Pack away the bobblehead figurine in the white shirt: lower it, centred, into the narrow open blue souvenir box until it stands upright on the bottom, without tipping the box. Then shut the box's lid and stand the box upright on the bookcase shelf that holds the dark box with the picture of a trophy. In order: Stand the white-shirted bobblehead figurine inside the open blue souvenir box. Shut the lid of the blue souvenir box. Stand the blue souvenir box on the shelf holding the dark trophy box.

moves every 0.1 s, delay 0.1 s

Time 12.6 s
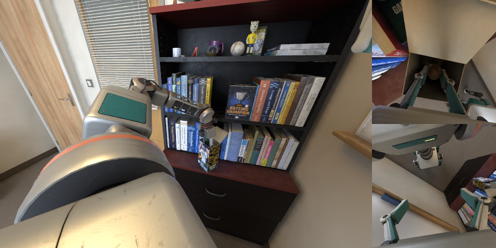C527 R560499273500600500452500588144e568472199 L539626415517598510550500414036e457528380

hold
hold
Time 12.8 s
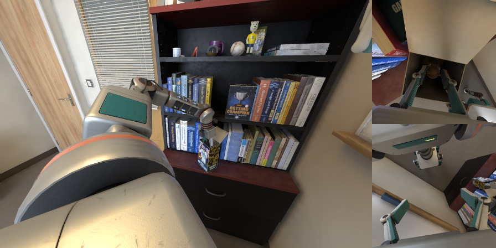C527 R560499273500600500452500588144e568472199 L539627415516598510551500414046e457528380

L500496500
L500492500
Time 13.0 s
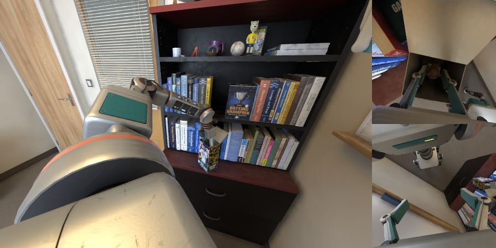C527 R560499273500600500452500588144e568472199 L539627415516598510551500414045e457528380

L500483500
L500473500
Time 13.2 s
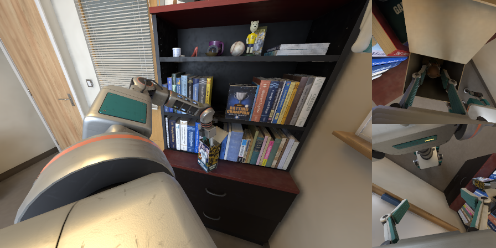C527 R560499273500600500452500588144e568472199 L539626415516598510551500414045e457528380

L501461499
L501453498501499500500
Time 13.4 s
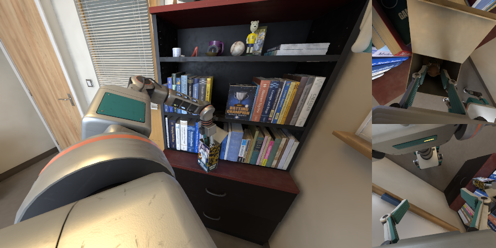C527 R560499273500600500452500588144e568472199 L539621415516598510551500414045e456527379

L504454495503495499500e491483493
L507461490506489499500e493483493
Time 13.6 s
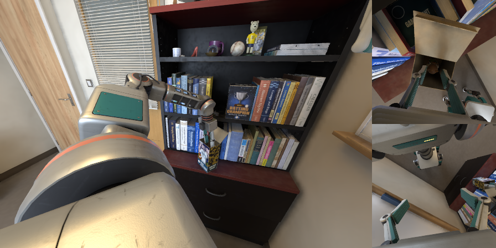C527 R560499273500600500452500588144e568472199 L540613415517598510551500414045e455524378

L511472483509482498507e500481493
L516482477512475497500e510476492
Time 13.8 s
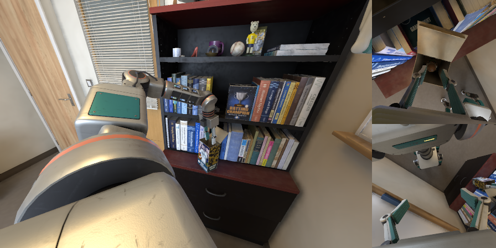C527 R560500273500600500452500588144e568472199 L541607413517597515557503418045e453522377

L519489472514470496518e523472491
L521493470515467496500e536469490
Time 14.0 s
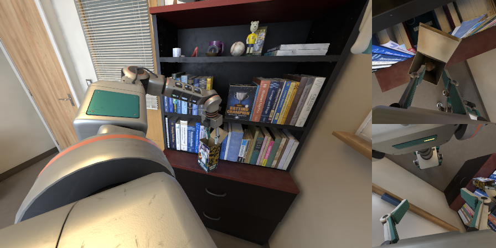C527 R560500273500600500452500588144e568472199 L543604410516596524568507427056e454518376

L521495469516466496514e547469489
L520496470516465495500e559470486
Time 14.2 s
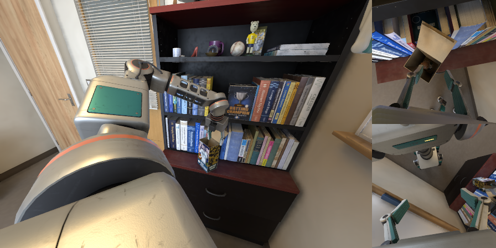C527 R560499273500600500452500588144e568472199 L547603405512593536581512442070e459513374

L518499473516466495514e564477485
L514503479516466495500e562492490
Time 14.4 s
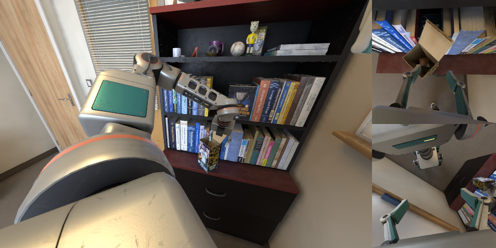C527 R560500273500600500452500588144e568472199 L550602400506589546591514461083e468508372

L509508488516466495513e558507495
L503514498516465495500e552520500
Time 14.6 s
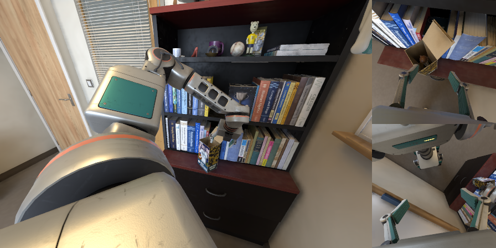C527 R560500273500600500452500588144e568472199 L552603396498584555597515481096e479505370

L499517506516465495510e551523499
L496520510516466496500e551524496
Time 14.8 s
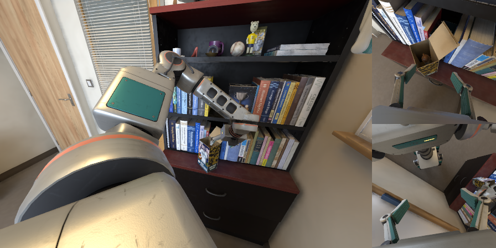C527 R560499273500600500452500588144e568472199 L553605396489579561599512502108e488507369

L495519510516468496510e548521493
L494519510515471496500e541525495
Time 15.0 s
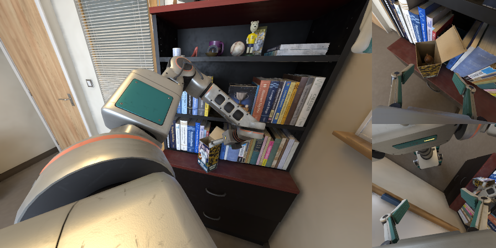C527 R560499273500600500452500588144e568472199 L552608398478573564597509522118e496511369

L495515508512476497510e530525498
L496511506509482498500e520522500
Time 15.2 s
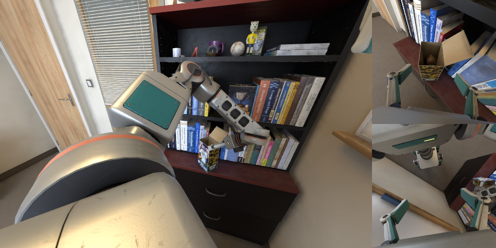C527 R560499273500600500452500588144e568472199 L551611399469568566592504539128e504515368

L498507504506489499500
hold
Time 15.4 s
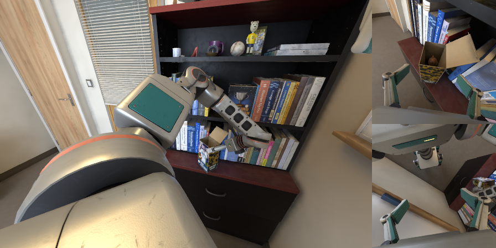C527 R560499273500600500452500588144e568472199 L551613400463565566587501549134e508519368

hold
hold
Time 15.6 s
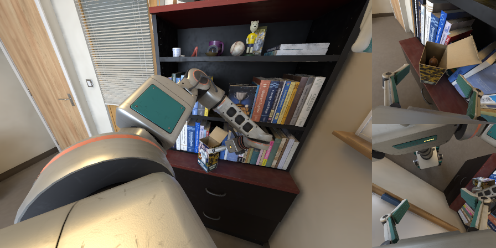C527 R560499273500600500452500588144e568472199 L550613400461564566586500551134e509521368

hold
L498502503
L496505506
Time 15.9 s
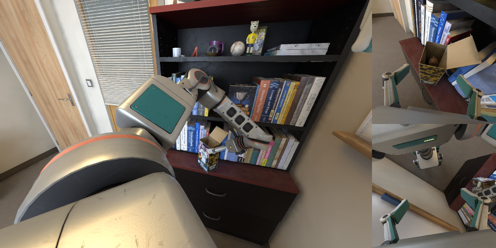C527 R560499273500600500452500588144e568472199 L551613400461564566586500551134e509521367

L492509513
L489512518
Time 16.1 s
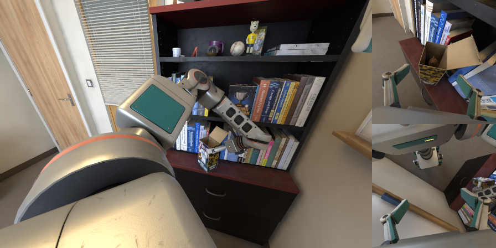C527 R560499273500600500452500588144e568472199 L550614402461564566586500551134e509521368

L488510520
L489503518
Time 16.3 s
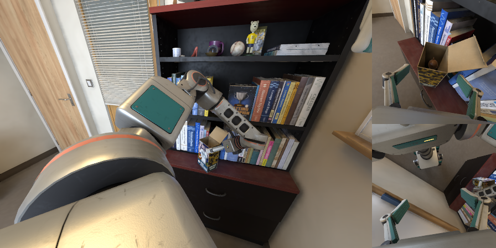C527 R560499273500600500452500588144e568472199 L548616405461564566586500551134e508522369

L493490513
L495478507
